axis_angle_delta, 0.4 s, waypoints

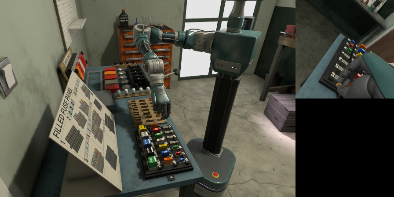R 534 -110 74, 5 5 -100, 64 76 7, 1, tips 15 38 124, 23 54 125, 7 53 125, -10 42 56, -22 42 51. Camera 1115 226 556, -70 -51 -51, -59 81 0

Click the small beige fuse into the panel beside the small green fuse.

position: 6.3 7.2 -0.2; rotation: 0.27 -0.90 -0.33 0.4; gripper: 0.0; thumb: 0.2 1.3 -0.5; index: -0.1 -0.7 -0.3; middle: -0.1 -0.7 -0.3; ring: 0.0 0.0 0.0; little: 0.0 0.0 0.0
